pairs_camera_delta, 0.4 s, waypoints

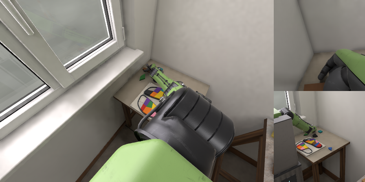R 88 -198 979, -54 1 84, 65 -63 43, 26, tips 15 18 125, 15 75 125, 6 43 74, -10 40 67. Base. Head -49 56. Camera 718, 0 -57 -82

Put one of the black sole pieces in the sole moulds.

position x=+1 y=+4 z=+7 grip=-1 thumb thumb_x=+0 thumb_y=+0 thumb_z=+0 index index_x=+0 index_y=+0 index_z=+0 middle middle_x=+0 middle_y=+0 middle_z=+0 ring ring_x=+0 ring_y=+0 ring_z=+0 | base forward=+0 left=+0 turn_left=+0.0
